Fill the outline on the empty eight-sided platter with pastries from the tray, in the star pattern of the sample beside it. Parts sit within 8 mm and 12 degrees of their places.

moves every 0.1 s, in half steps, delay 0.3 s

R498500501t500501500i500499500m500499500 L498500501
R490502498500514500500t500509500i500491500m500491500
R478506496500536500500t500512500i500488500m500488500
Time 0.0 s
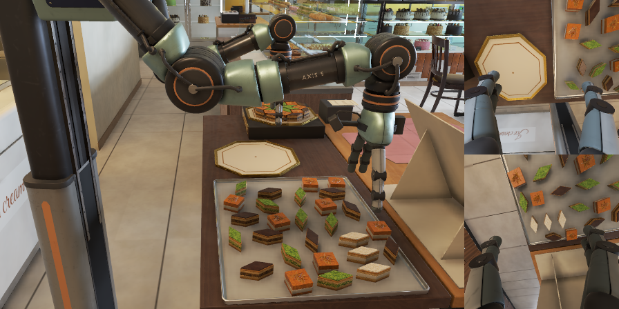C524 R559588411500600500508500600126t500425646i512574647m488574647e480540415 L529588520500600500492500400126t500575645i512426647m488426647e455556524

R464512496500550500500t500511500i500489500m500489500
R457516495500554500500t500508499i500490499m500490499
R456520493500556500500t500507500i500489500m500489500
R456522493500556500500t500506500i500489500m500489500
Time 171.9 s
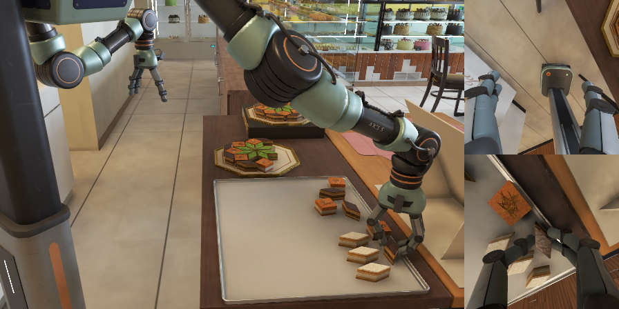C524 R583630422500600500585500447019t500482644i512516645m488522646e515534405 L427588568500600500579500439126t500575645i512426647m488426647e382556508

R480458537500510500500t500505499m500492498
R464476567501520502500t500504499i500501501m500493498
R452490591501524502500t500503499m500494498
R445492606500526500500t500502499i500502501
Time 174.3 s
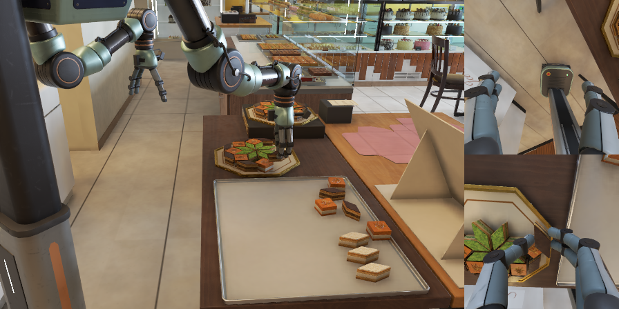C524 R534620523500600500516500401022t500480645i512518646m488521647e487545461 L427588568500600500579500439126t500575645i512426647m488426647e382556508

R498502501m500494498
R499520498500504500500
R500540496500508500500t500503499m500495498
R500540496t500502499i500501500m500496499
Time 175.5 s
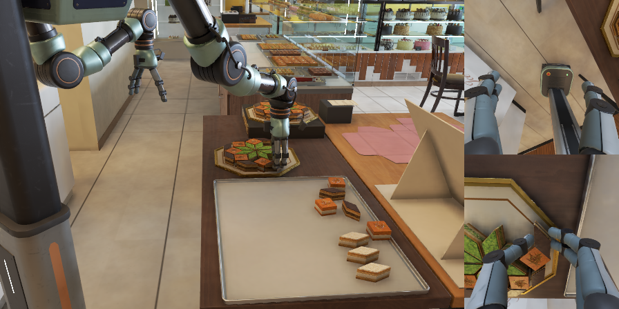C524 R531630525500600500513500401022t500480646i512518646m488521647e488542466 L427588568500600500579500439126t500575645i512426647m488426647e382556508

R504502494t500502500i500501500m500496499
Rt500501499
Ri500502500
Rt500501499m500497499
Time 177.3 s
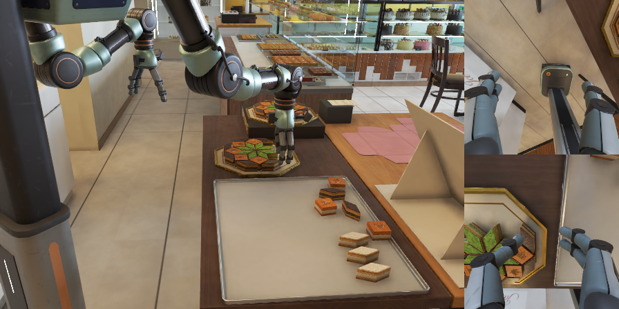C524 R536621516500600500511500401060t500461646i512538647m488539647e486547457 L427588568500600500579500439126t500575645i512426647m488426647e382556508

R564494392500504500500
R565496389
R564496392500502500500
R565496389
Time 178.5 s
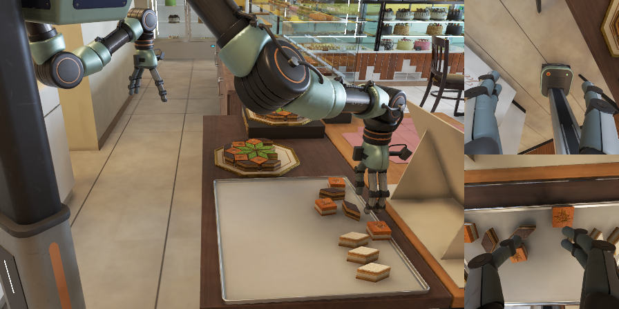C524 R577619447499600501506501400064t500459646i512540647m488540647e511538408 L427588568500600500579500439126t500575645i512426647m488426647e382556508

hold
hold
R498530501497500499500t500504500i500496500m500496500
R500554500t500512500i500488500m500488500
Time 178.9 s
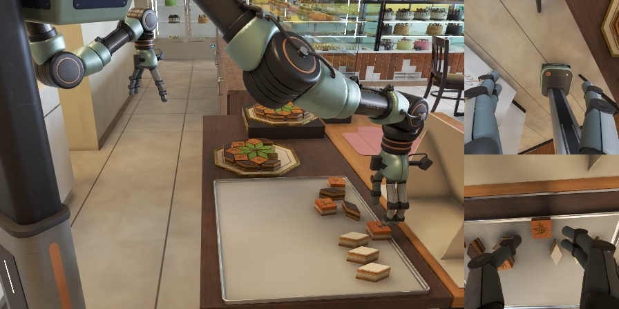C524 R582619439500600501505501400064t500459646i512540647m488540647e514535406 L427588568500600500579500439126t500575645i512426647m488426647e382556508

R499552503500498500500t500512500m500488500
R499534503t500512500i500488500m500488500
R498520501t500502499i500498499m500498499
R497512499t500505499i500495499m500496499
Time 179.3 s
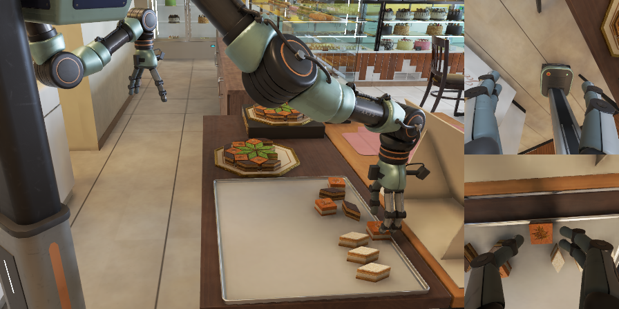C524 R582627439500600500505500400052t500465646i512534647m488534647e514536411 L427588568500600500579500439126t500575645i512426647m488426647e382556508

Rt500509498i500493498m500493498
Rt500511497i500492498m500492498
Rt500509498i500492499m500492499
Rt500509498
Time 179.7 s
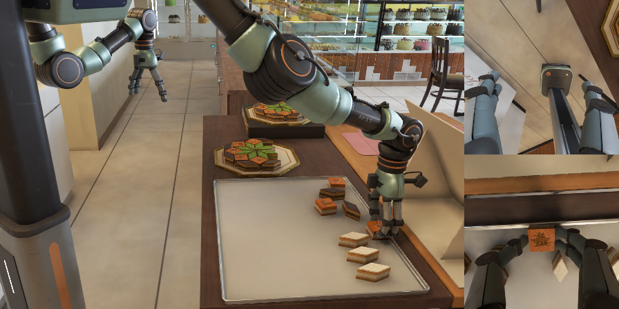C524 R582631439500600500506500400038t500472645i512528646m488527646e515536416 L427588568500600500579500439126t500575645i512426647m488426647e382556508

Ri500492499
R499498498m500493498
R499490498
R497476499t500509498i500492498m500492498
R496458500
R490446507500494500500
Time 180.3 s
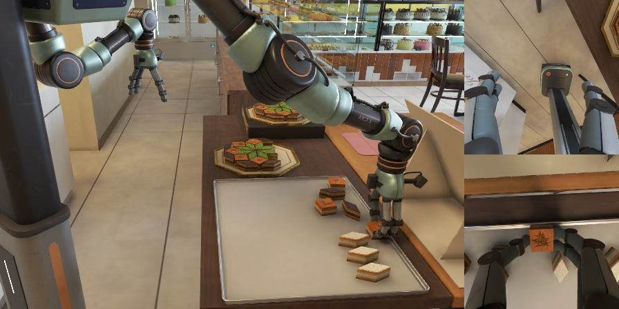C524 R582631439500600500506500400032t500475645i512525646m488525646e515537416 L427588568500600500579500439126t500575645i512426647m488426647e382556508

R467454528500466500500
R439474553500436500500
R418486572500418500500
R409490581500416500500
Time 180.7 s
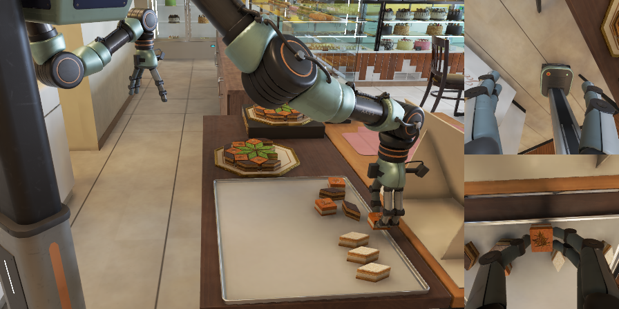C524 R581623440500600499508499400030t500476645i512523646m488523646e514536409 L427588568500600500579500439126t500575645i512426647m488426647e382556508

R403494587501414502500
R402498585501416502500
R404502586501416502500
R407504582500416500500
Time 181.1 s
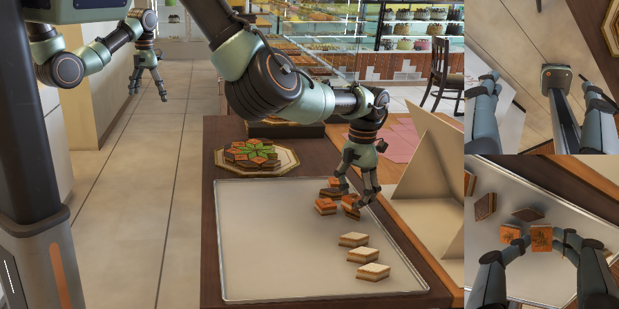C524 R566619454501600499558499418029t500476645i512523646m488523646e506541406 L427588568500600500579500439126t500575645i512426647m488426647e382556508

R418508572500418500500
R431512559501422502500
R462508535501452502500
R486502512500482500500
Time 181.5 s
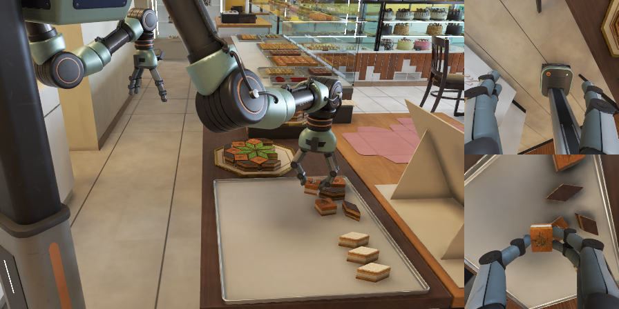C524 R546619473501600500595499468029t500476645i512523646m488523646e493550414 L427588568500600500579500439126t500575645i512426647m488426647e382556508

hold
R499500498
B501501500
B506505500
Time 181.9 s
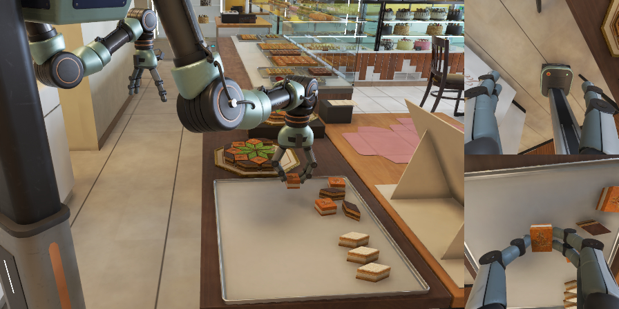C524 R537620481500600500600500505029t500476645i512523646m488523646e486554421 L427588568500600500579500439126t500575645i512426647m488426647e382556508

B516512500
B527520500
B537527500
B544533500
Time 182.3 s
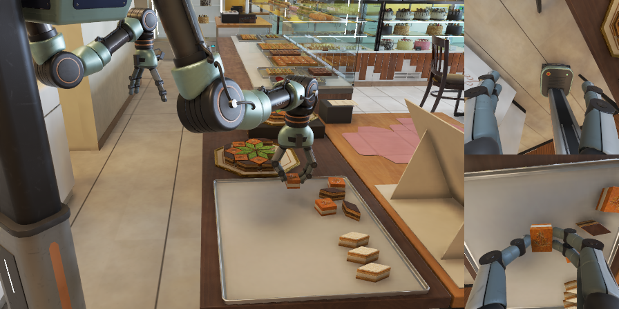C524 R537620482500600500600500505029t500476645i512523646m488523646e486554422 L427588569500600500579500439126t500575645i512426647m488426647e382556509

B549536500
B551538500
B548536500
B545533500
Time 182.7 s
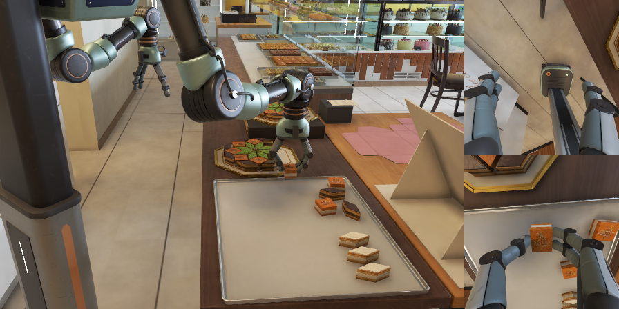C524 R537620500500600500600500504029t500476645i512523646m488523646e486554440 L428588587500600500579500439126t500575645i512426647m488426647e383556527

B538528500
B529522500
B518513500
hold
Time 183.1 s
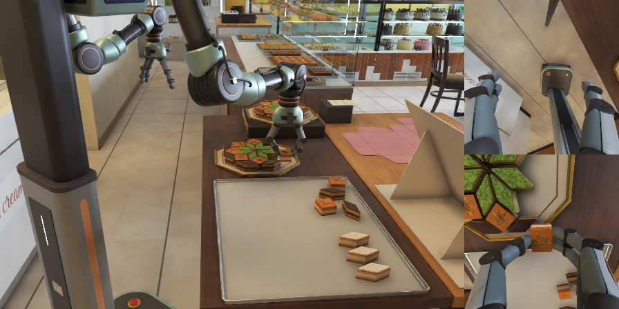C524 R538621526500600500600500504029t500476645i512523646m488523646e487554466 L428588613500600500579500439126t500575645i512426647m488426647e383556553

hold
R500504491 B500500500
R501522493500496500500
R500540500500492500500
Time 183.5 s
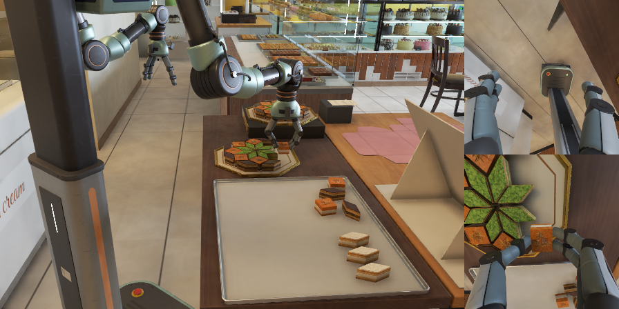C524 R538620538500600499600500504029t500476645i512523646m488523646e487554476 L428588625500600499579500439126t500575645i512426647m488426647e383556564

R499542503500494500500
R496532497
R497520495502498499500
R496514496
